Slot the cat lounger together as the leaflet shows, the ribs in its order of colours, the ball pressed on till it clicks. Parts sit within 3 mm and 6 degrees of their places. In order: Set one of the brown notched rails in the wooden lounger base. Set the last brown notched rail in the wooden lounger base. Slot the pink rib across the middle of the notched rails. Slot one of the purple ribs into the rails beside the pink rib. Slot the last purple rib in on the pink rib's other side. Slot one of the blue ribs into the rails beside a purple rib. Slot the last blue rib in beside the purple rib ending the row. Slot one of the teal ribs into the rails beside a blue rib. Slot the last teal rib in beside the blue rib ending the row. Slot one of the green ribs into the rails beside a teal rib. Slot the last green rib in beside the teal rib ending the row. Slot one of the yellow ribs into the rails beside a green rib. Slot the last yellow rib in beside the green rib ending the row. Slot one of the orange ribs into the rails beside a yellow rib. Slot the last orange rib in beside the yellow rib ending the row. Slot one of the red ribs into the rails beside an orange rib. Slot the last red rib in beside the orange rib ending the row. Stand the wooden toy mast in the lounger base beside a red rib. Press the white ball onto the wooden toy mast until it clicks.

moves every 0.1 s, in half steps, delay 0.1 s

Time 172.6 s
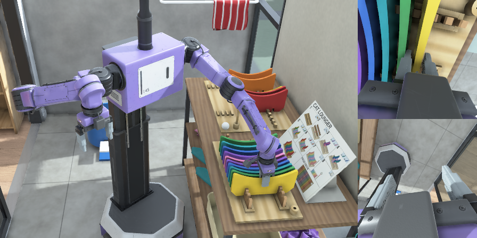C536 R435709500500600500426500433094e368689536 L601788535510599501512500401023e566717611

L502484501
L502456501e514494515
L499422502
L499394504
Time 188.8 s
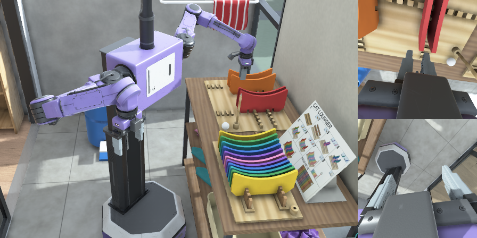C536 R464709497500600500441500419094e390689518 L597759712500600500511500401020e523681742

L505532623
L505532623
L505532623500500500500
L505532621
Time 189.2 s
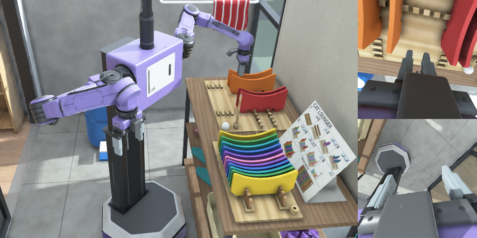C536 R464709497500600500441500419094e390689518 L598765734500600500511500401020e519682743

L505534621
L506538619
L506536608
L505528587
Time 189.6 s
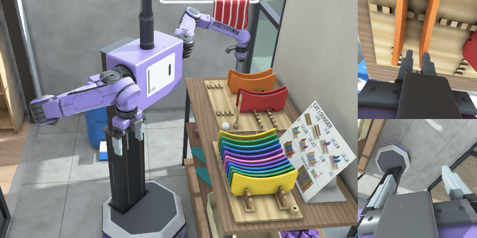C536 R464709497500600500441500419094e390689518 L599772756500600499511499401020e521686743

L503518556
L503508529
hold
hold
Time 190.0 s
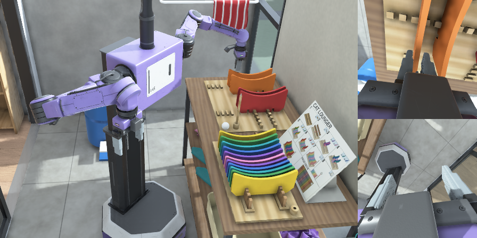C536 R464709497500600500441500419094e390689518 L599775766500600500511500401020e524690743

hold
hold
L509506499
L520510499500498500500
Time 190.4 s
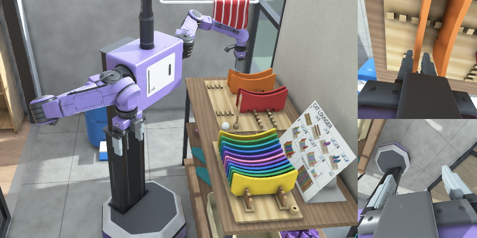C536 R464709497500600500441500419094e390689518 L599775766500600500511500401020e525690743

L534518500
L545526504
L561538507
L573544509
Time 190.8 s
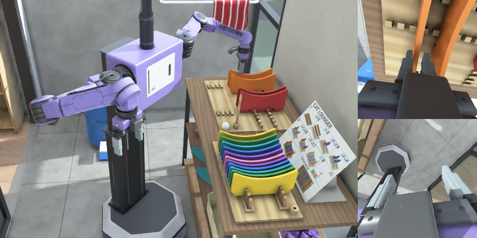C536 R464709497500600500441500419094e390689518 L606779767500600500512500401020e531692742

L574546507500500500500
L564544506
L547540506
L532532505
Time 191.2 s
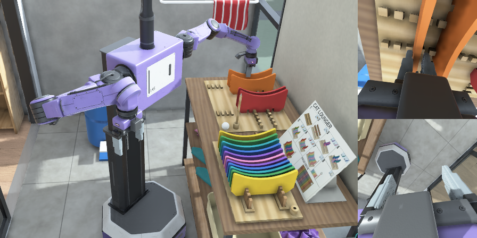C536 R464709497500600500441500419094e390689518 L618787768499600499512499401020e548698734

L518520504
L508508503
hold
hold
